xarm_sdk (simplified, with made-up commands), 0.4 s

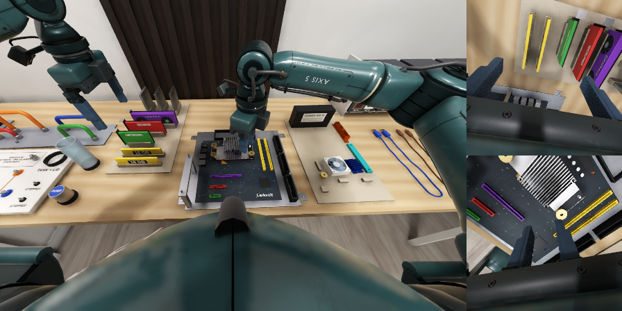R 416 -39 110, 0 0 -100, 88 -48 0, 30. L 461 318 192, 0 0 -100, 100 3 0, 110. Base. Head 0 50. Camera 106 0 427, 64 0 -77, 0 -100 0
right.set_servo_cartesian([415.9, -39.0, 109.5, 179.9, -0.2, 61.3])
right.set_gripper_position(236)
left.set_servo_cartesian([460.5, 317.6, 191.6, -179.9, 0.2, 91.5])
left.set_gripper_position(850)
base.move(0.0, 0.0, 0.0)
head.move(-0.1, 50.0)

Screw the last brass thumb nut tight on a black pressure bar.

right.set_servo_cartesian([407.3, -84.7, 99.9, 179.7, 0.0, 78.0])
left.set_servo_cartesian([460.3, 317.4, 191.5, -179.9, 0.1, 91.5])
base.move(0.1, 0.0, 0.0)
